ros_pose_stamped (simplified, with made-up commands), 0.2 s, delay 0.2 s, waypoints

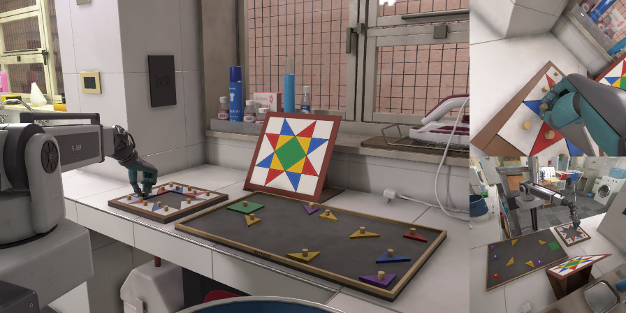R 675 216 899, 1 0 -100, 99 -16 1, 5, tips 16 38 122, 24 62 123, 6 55 122, -8 30 71, -17 31 63. Base. Camera -388 -659 1307, 87 44 -21, 44 -90 -3
pose: {position: {x: 0.6754, y: 0.2158, z: 0.8987}, orientation: {x: 0.762, y: 0.648, z: 0.002, w: 0.002}}
gripper: {position: 0.0051}
thumb: {thumb_x: 0.0155, thumb_y: 0.0384, thumb_z: 0.1217}
index: {index_x: 0.0240, index_y: 0.0623, index_z: 0.1225}
middle: {middle_x: 0.0062, middle_y: 0.0547, middle_z: 0.1223}
ring: {ring_x: -0.0083, ring_y: 0.0296, ring_z: 0.0713}
little: {little_x: -0.0172, little_y: 0.0311, little_z: 0.0632}
base: {forward: 0.0000, left: 0.0000, turn_left: 0.000}

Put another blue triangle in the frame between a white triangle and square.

pose: {position: {x: 0.6757, y: 0.2154, z: 0.8992}, orientation: {x: 0.760, y: 0.650, z: 0.001, w: 0.002}}
gripper: {position: 0.0099}
thumb: {thumb_x: 0.0154, thumb_y: 0.0358, thumb_z: 0.1217}
index: {index_x: 0.0240, index_y: 0.0653, index_z: 0.1224}
middle: {middle_x: 0.0059, middle_y: 0.0585, middle_z: 0.1223}
ring: {ring_x: -0.0083, ring_y: 0.0296, ring_z: 0.0712}
little: {little_x: -0.0176, little_y: 0.0310, little_z: 0.0626}
base: {forward: 0.0002, left: 0.0000, turn_left: 0.000}
